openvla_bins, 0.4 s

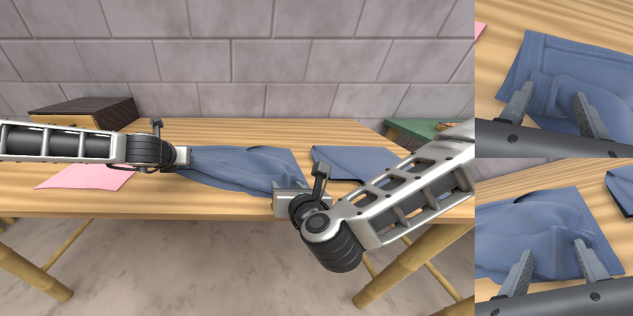R 133 76 428, 1 -19 98, 100 1 -1, 55. L -183 3 522, 1 9 100, 100 1 -1, 55. Base. Head 0 33. Camera 1131, 0 -84 -54

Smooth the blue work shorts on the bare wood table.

128 125 110 107 128 128 140 128 129 107 115 128 128 140 128 128 128 128 128
